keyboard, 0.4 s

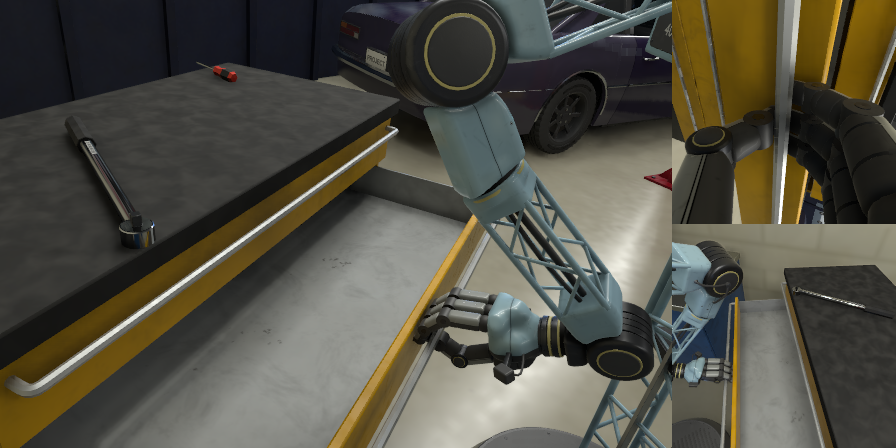R 204 559 661, -83 37 43, -33 -93 16, 0, tips 0 -9 173, 30 2 174, 0 3 174, -30 3 174. Camera 1441, 4 49 87, 100 -8 0

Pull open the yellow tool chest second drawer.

> d4 s3 thumb 0 -9 6 index 0 3 2 middle 0 3 1 ring 0 3 1
